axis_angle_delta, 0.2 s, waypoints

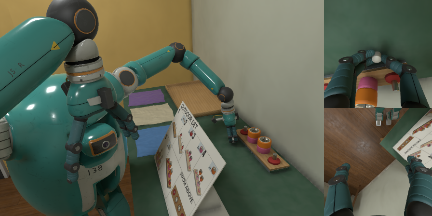R 347 -133 412, 0 1 -100, 0 100 1, 126, tips 0 -75 146, 12 74 147, -12 74 147. L 359 588 18, 17 6 -98, -42 91 -2, 13, tips 0 14 144, 12 -15 145, -12 -16 147. Base. Camera 663 -354 667, -55 72 -43, 82 57 -9

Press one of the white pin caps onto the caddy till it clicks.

right position: 0.0 0.0 0.0; rotation: 0.10 -0.99 0.00 0.7
left position: 0.0 0.1 -0.1; rotation: 0.16 0.35 -0.92 0.5; gripper: 0.0; thumb: 0.0 -1.0 -0.4; index: 0.0 0.5 -0.2; middle: 0.0 1.4 -0.5
base: 0.0 0.0 0.0
